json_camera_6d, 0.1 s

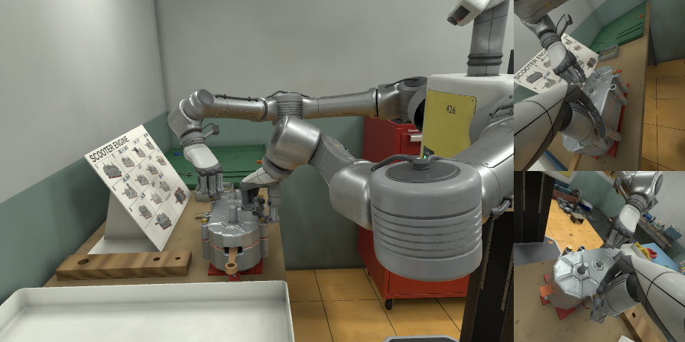R -118 73 958, 4 95 31, 52 25 -82, 0, tips 18 38 122, 19 61 123, 7 47 76, -11 44 68. L 16 113 819, 4 96 28, 67 18 -72, 0, tips 18 -39 122, 19 -63 123, 7 -47 77, -10 -44 68. Base. Camera 1243, -4 -95 -30
{"right": {"position": [-0.118, 0.073, 0.958], "rotation": [0.856, -0.190, 0.481, 0.516, 0.249, -0.820], "gripper": 0.000, "thumb": [0.018, 0.038, 0.122], "index": [0.019, 0.061, 0.123], "middle": [0.007, 0.047, 0.076], "ring": [-0.011, 0.044, 0.068]}, "left": {"position": [0.016, 0.113, 0.819], "rotation": [0.738, -0.215, 0.640, 0.674, 0.179, -0.717], "gripper": 0.000, "thumb": [0.018, -0.039, 0.122], "index": [0.019, -0.063, 0.123], "middle": [0.007, -0.047, 0.077], "ring": [-0.010, -0.044, 0.068]}, "base": [0.000, 0.000, 0.000]}

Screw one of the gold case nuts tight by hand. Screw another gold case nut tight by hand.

{"right": {"position": [-0.116, 0.074, 0.958], "rotation": [0.997, -0.057, 0.049, 0.064, 0.296, -0.953], "gripper": 0.000, "thumb": [0.019, 0.047, 0.119], "index": [0.020, 0.055, 0.120], "middle": [0.007, 0.047, 0.073], "ring": [-0.011, 0.044, 0.065]}, "left": {"position": [0.015, 0.113, 0.817], "rotation": [0.963, -0.111, 0.245, 0.266, 0.262, -0.928], "gripper": 0.000, "thumb": [0.019, -0.049, 0.119], "index": [0.021, -0.052, 0.119], "middle": [0.007, -0.047, 0.075], "ring": [-0.010, -0.044, 0.065]}, "base": [0.000, 0.000, 0.000]}
